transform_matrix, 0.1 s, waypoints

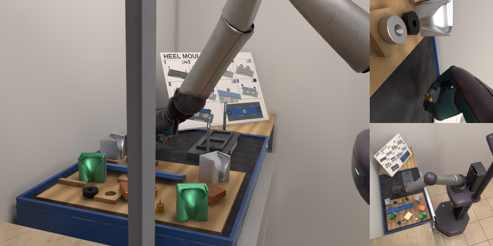R 649 -195 38, 2 -71 -71, 100 3 0, 5, tips 15 33 124, 16 61 125, 7 44 65, -10 41 58, -22 41 53. Base. Camera 253 762 357, 32 -91 -25, -94 -34 3
matrix: -0.023 0.999 0.023 0.649 0.708 0.032 -0.706 -0.195 -0.706 0.000 -0.708 0.038; gripper: 0.005; thumb: 0.015 0.033 0.124; index: 0.016 0.061 0.125; middle: 0.007 0.044 0.065; ring: -0.010 0.041 0.058; little: -0.022 0.041 0.053
base: 0.000 0.000 0.000

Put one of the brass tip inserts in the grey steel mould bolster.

matrix: -0.023 1.000 0.022 0.649 0.707 0.031 -0.707 -0.195 -0.707 -0.001 -0.707 0.038; gripper: 0.000; thumb: 0.015 0.037 0.123; index: 0.016 0.057 0.124; middle: 0.007 0.045 0.065; ring: -0.010 0.042 0.059; little: -0.021 0.041 0.053
base: 0.000 -0.001 0.001
